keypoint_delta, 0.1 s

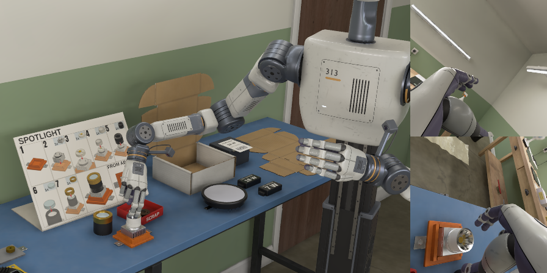R -180 940 1851, -27 96 -5, 23 1 -97, 67, tips 15 6 125, 24 88 126, 6 88 126, -10 41 64, -21 38 58. L 233 520 1341, -96 -10 24, 19 39 90, 96, tips 15 12 123, 21 -106 124, 4 -106 125, -13 -107 122, -28 -104 102. Base. Camera 1043, 2 35 93, 100 -4 0

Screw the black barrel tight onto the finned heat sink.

R449496511495499506522506500t500496500i500503500m500503500r500500502l500500500 L499500500500501500500501500 B500500500
